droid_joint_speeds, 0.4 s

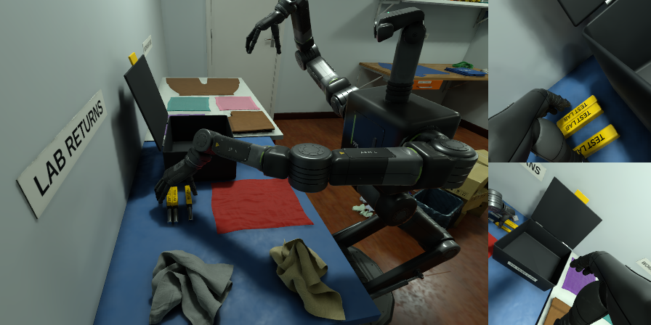R joints 163 71 -95 100 102 -109 30, 361 -389 427, 0 0 -100, 100 0 0, 96, tips 15 -12 123, 21 106 124, 4 106 125, -13 107 122, -28 104 102. L joints 96 -5 -95 41 61 -61 57, 707 -45 32, 0 0 -100, -100 -3 0, 93, tips 15 7 125, 21 -101 126, 4 -101 125, -13 -102 122, -27 -100 105. Torso joints 186. Base. Camera 643 629 577, -19 -82 -53, -98 19 5

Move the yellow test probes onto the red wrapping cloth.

[0.00, 0.00, 0.00, 0.00, 0.00, 0.00, 0.00, 0.00, 0.000, 0.000, 0.000, 0.000, 0.000, 0.000, 0.000, 0.000, 0.000, 0.000, 0.000, 0.000, 0.000, 0.000, 0.000, -0.06, -0.02, -0.01, -0.04, -0.04, 0.05, 0.01, 0.04, -0.002, 0.007, 0.000, 0.000, 0.003, 0.001, 0.000, 0.000, 0.000, 0.000, 0.003, 0.000, 0.000, 0.000, 0.000, 0.000, 0.000, 0.000, 0.000]
